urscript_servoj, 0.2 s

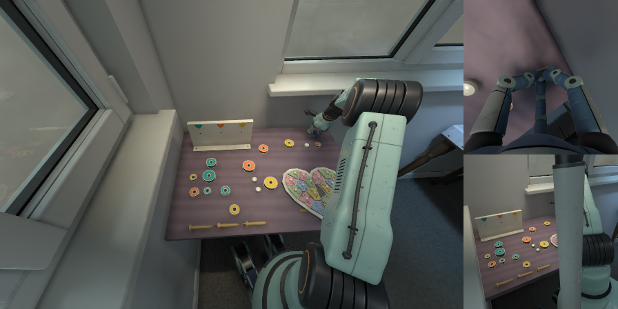R joints 45 44 74 24 39 22, 483 -461 26, 30 -12 -95, 12 -98 16, 9, tips 0 -11 146, 10 6 147, -12 7 146. Torso joints 150. Base. Camera 52 184 632, 57 -21 -79, -35 -94 0
servoj([0.7860, 0.7689, 1.2867, 0.4221, 0.6783, 0.3767])
rq_move(240)
set_thumb([0.000, -0.011, 0.146])
set_index([0.010, 0.006, 0.147])
set_middle([-0.012, 0.007, 0.146])
set_torso([0.150])
set_base([0.000, 0.000, 0.0000])

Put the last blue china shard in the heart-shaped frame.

servoj([0.7854, 0.7731, 1.2860, 0.4214, 0.6752, 0.3764])
rq_move(255)
set_thumb([0.000, -0.009, 0.145])
set_index([0.003, 0.002, 0.143])
set_middle([-0.004, 0.002, 0.143])
